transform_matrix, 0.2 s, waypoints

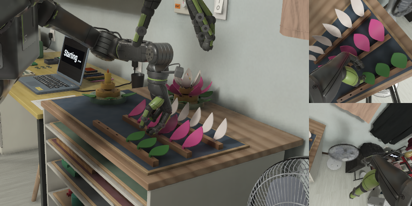R 422 -380 386, 0 -1 -100, 100 0 0, 96, tips 15 -12 123, 21 106 124, 4 106 125, -13 107 122, -28 104 102. L 419 72 58, -56 -31 -77, -67 -38 64, 21, tips 15 -29 124, 24 -64 126, 6 -65 125, -10 -40 66, -22 -39 60. Base. Camera 334 -1085 493, 9 95 -29, 100 -8 4
right matrix: 0.000 1.000 0.002 0.422 1.000 0.000 -0.006 -0.380 -0.006 0.002 -1.000 0.386; gripper: 0.096; thumb: 0.015 -0.012 0.123; index: 0.021 0.106 0.124; middle: 0.004 0.106 0.125; ring: -0.013 0.107 0.122; little: -0.028 0.104 0.102
left matrix: 0.491 -0.670 -0.557 0.419 -0.871 -0.381 -0.310 0.072 -0.005 0.637 -0.771 0.058; gripper: 0.021; thumb: 0.015 -0.029 0.124; index: 0.024 -0.064 0.126; middle: 0.006 -0.065 0.125; ring: -0.010 -0.040 0.066; little: -0.022 -0.039 0.060
base: 0.000 0.000 0.000

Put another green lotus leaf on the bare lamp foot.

right matrix: 0.000 1.000 0.003 0.422 1.000 0.000 -0.007 -0.380 -0.007 0.003 -1.000 0.386
left matrix: 0.491 -0.671 -0.556 0.409 -0.871 -0.381 -0.309 0.066 -0.004 0.636 -0.772 0.047
